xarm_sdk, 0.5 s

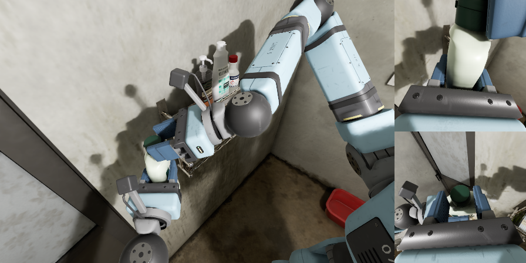R 587 -219 1614, 94 1 -34, 1 -100 1, 47. L 602 -215 1525, 1 -100 0, -100 -1 0, 43. Camera 486 16 1867, 8 -72 -69, -100 -3 -8
right.set_servo_cartesian([586.8, -219.3, 1613.9, 178.9, -70.0, 1.7])
right.set_gripper_position(421)
left.set_servo_cartesian([601.9, -215.0, 1525.3, -156.4, -89.9, -112.9])
left.set_gripper_position(391)

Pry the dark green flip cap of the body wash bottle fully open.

right.set_servo_cartesian([557.4, -220.2, 1592.2, 178.9, -70.0, 1.6])
right.set_gripper_position(0)
left.set_servo_cartesian([600.7, -215.0, 1526.9, -67.6, -89.9, -201.7])
left.set_gripper_position(302)
